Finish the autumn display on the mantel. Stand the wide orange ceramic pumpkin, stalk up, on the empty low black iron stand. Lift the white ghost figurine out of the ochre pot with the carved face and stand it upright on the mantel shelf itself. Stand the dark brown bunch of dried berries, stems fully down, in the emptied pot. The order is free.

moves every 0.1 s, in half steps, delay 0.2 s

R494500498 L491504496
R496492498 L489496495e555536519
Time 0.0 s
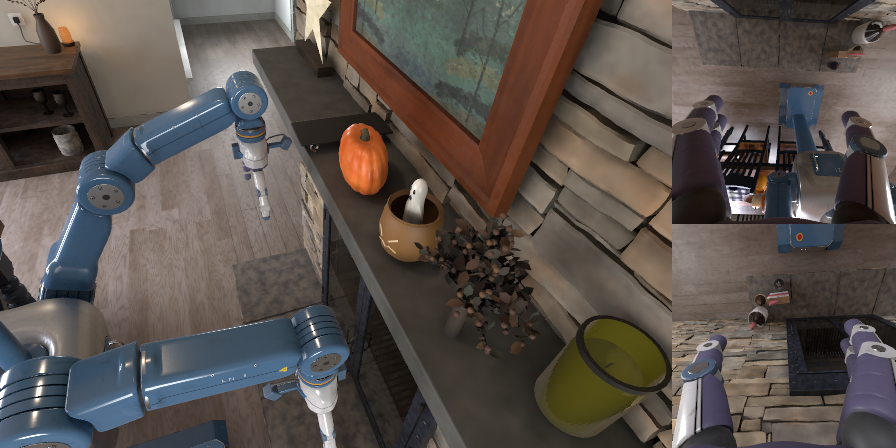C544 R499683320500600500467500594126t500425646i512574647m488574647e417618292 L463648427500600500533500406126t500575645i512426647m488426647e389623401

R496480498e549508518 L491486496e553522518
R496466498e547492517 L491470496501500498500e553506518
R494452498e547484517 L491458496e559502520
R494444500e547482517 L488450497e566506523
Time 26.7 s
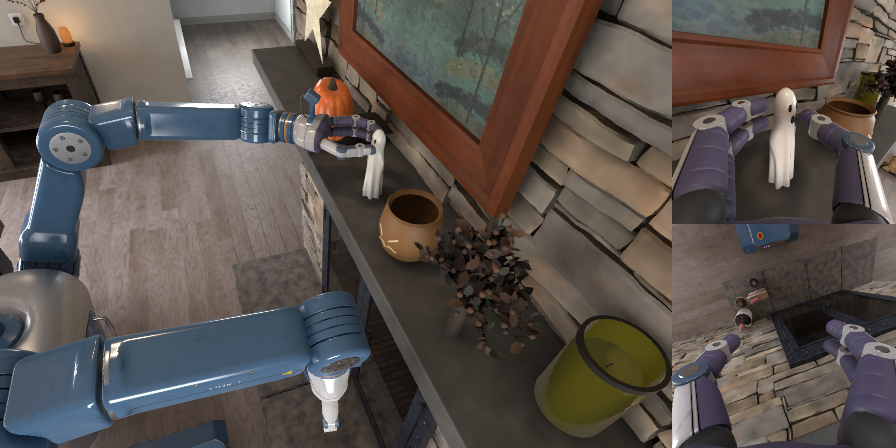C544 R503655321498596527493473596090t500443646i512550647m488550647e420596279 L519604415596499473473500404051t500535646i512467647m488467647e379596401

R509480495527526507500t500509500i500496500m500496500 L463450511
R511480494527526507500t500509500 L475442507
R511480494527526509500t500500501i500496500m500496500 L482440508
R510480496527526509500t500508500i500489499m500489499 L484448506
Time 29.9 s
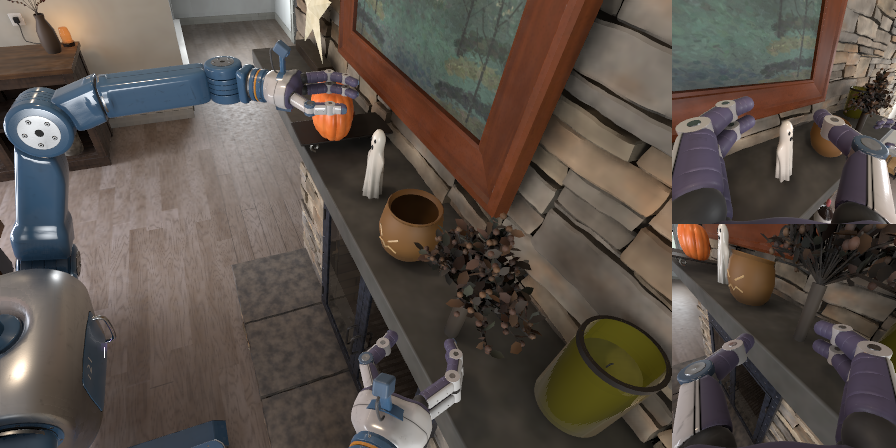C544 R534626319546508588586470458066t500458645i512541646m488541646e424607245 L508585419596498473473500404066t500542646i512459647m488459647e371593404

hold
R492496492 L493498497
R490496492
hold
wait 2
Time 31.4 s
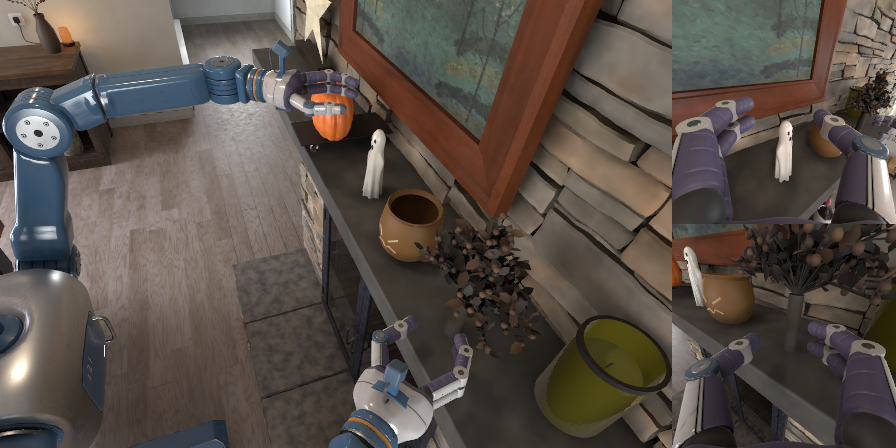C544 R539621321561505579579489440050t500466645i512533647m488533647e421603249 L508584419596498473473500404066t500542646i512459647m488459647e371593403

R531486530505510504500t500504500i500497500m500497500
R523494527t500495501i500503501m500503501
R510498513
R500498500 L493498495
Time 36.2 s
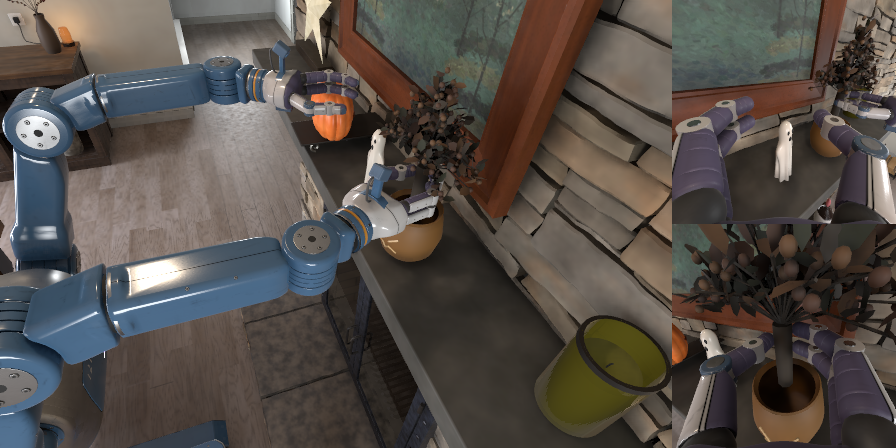C544 R537596373569497572572503431018t500481645i512517647m488516647e414596300 L508585419596498473473500404066t500542646i512459647m488459647e371593403

R495516496515502491500
R494512498511500494500
hold
hold
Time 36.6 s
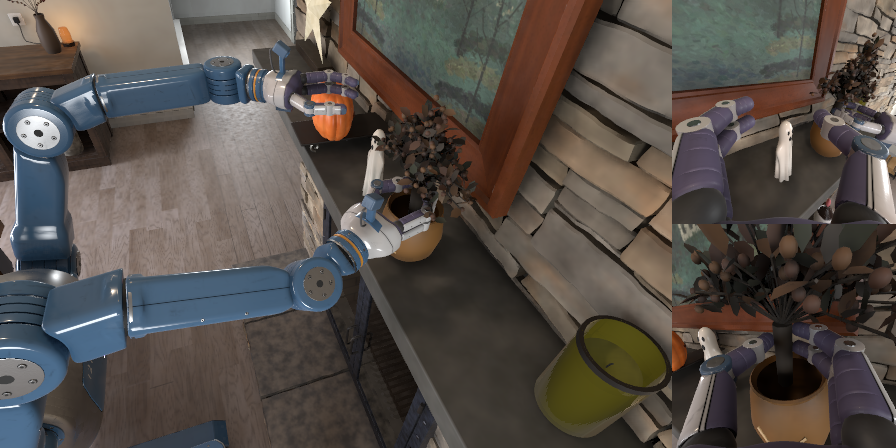C544 R537600373569483570572506430018t500481645i512517647m488516647e415597301 L508585419596498473473500404066t500542646i512459647m488459647e371593403

hold
hold
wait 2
R493498501
hold
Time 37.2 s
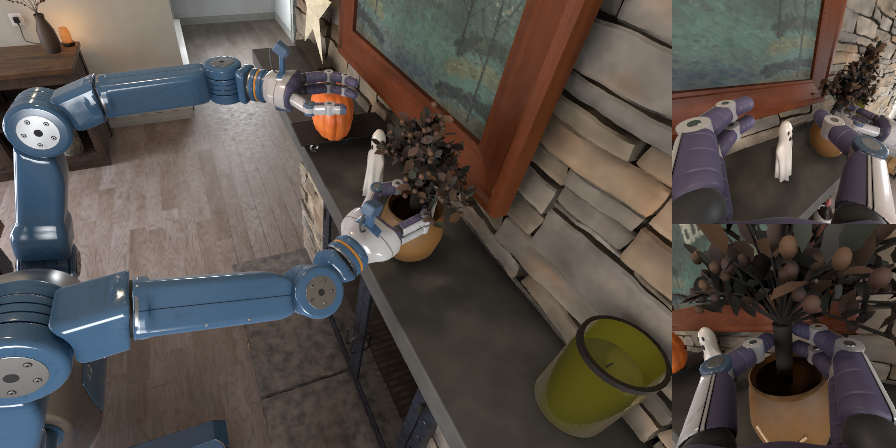C544 R537601373569481570572507431018t500481645i512517647m488516647e416597302 L508585419596498473473500404066t500542646i512459647m488459647e371593403

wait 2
Rt500506498i500495498m500495498
Rt500501500i500499500m500499500
Rt500498500i500502500m500502500
Rt500496500i500504500m500504500
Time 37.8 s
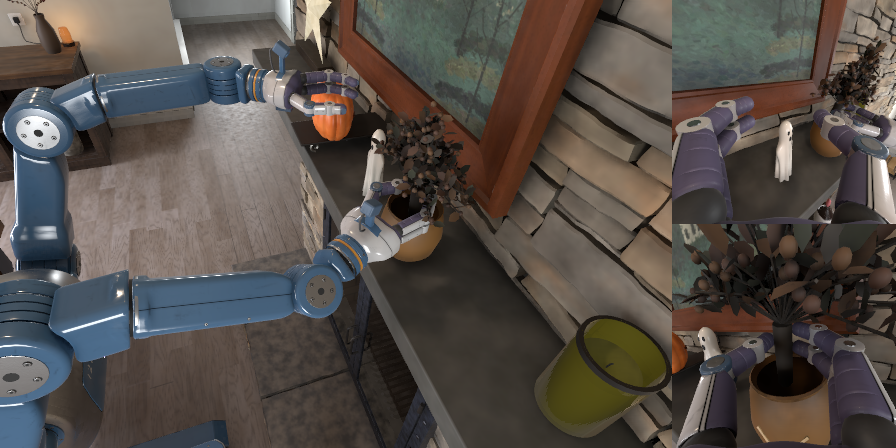C544 R537601373569481570572507431019t500481645i512517647m488516647e415597302 L508585419596498473473500404066t500542646i512459647m488459647e371593403

Rt500489500i500512500m500512500
Rt500477500i500523500m500523500
Rt500466500i500532500m500531500
Rt500462499i500536499m500536499
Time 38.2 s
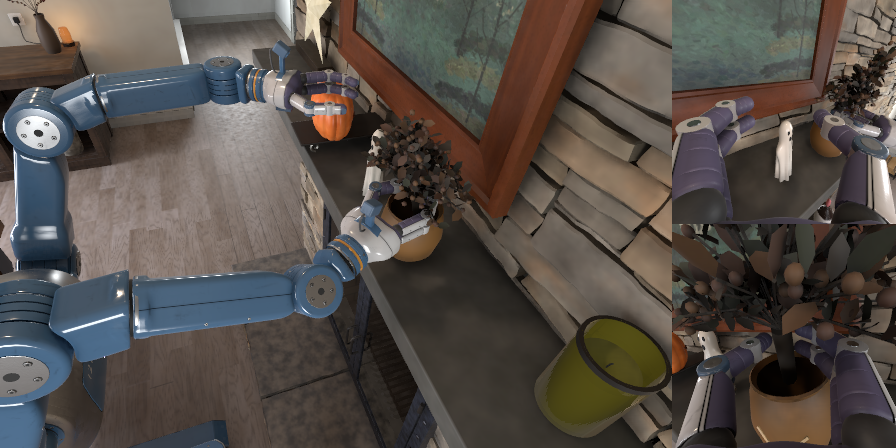C544 R537601373569481570572507431033t500473645i512524647m488524647e415597302 L508585419596498473473500404066t500542646i512459647m488459647e371593403

Rt500465499i500537499m500537499
Rt500478500i500525499
Rt500490500
Rt500498500
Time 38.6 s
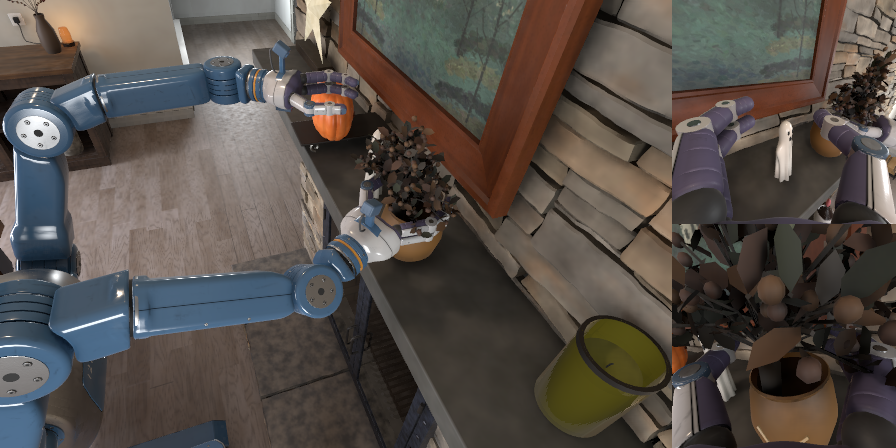C544 R537601373569481570572507431119t500430646i512567647m488566647e415597302 L508585419596498473473500404066t500542646i512459647m488459647e371593403

hold
hold
R493504497496500500500
R490518494490500504500
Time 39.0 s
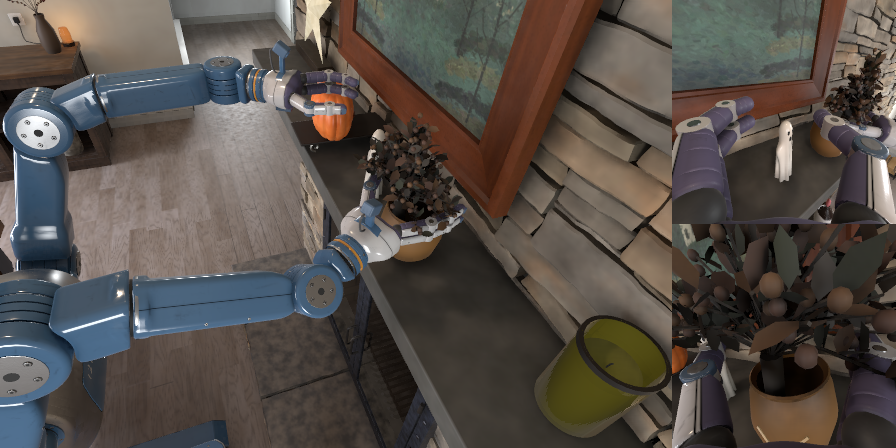C544 R537601373569481570572507431126t500425646i512574646m488574646e415597302 L508585419596498473473500404066t500542646i512459647m488459647e371593403

R486526492484500508500
R487530490480500511500
R487530490480500511500
R487530490481498509500
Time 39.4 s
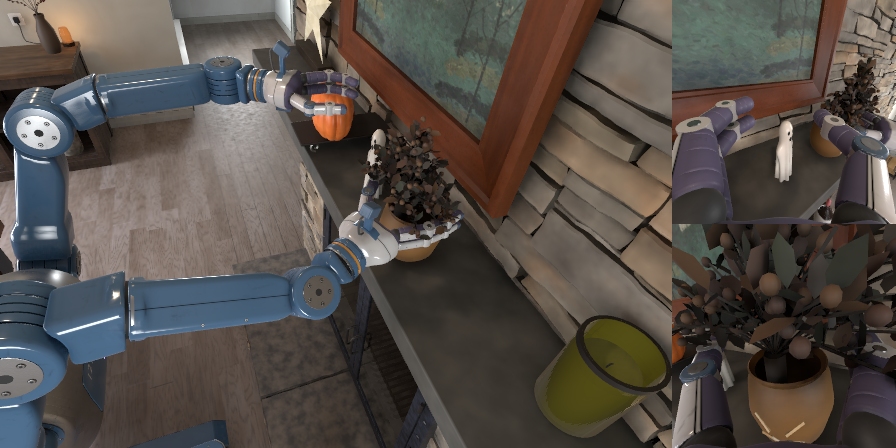C544 R536605372570490571572504430126t500425645i512574646m488574646e414596300 L508585419596498473473500404066t500542646i512459647m488459647e371593403

R482526486486498507500
R473520478
R467518460497494501500
R465520438498484499500
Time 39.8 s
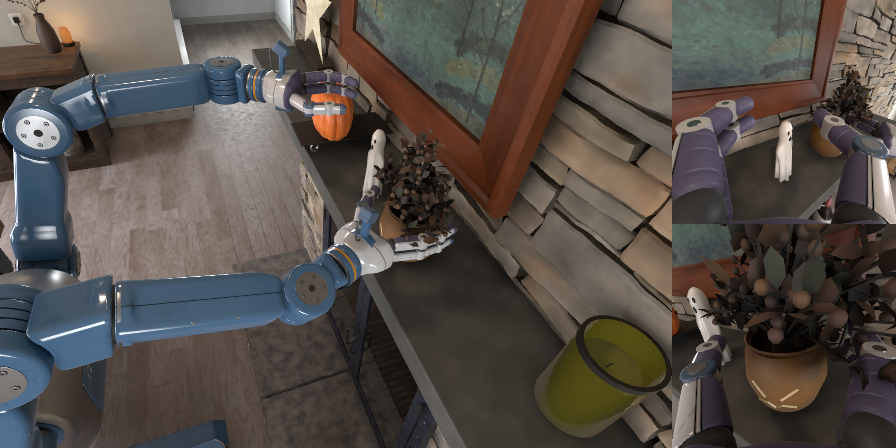C544 R534612369570503572572500430126t500425645i512574647m488574646e411594297 L508585419596498473473500404066t500542646i512459647m488459647e371593403

R473522419499478497500
R487522412499476497500
R498520417496478498500
R501516431496484498500
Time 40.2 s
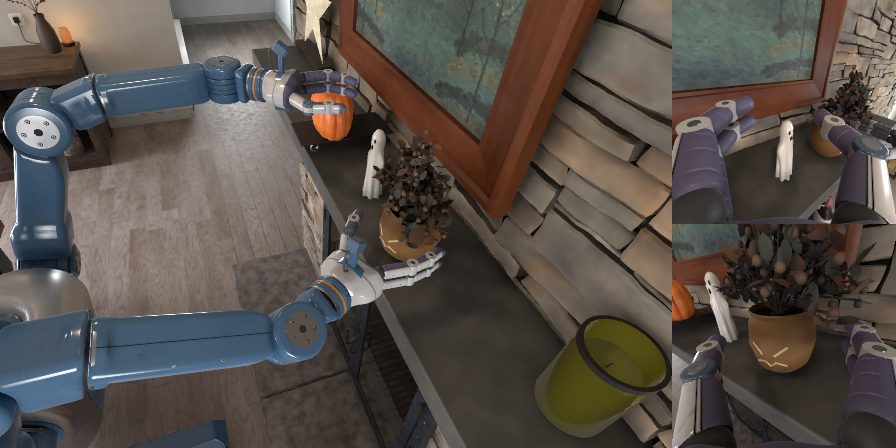C544 R527616356561503579580499439126t500425645i512574647m488574646e414593278 L508584419596498473473500404066t500542646i512459647m488459647e371593403

R497508455496490498500
R492500482498496499500
R493496497
hold
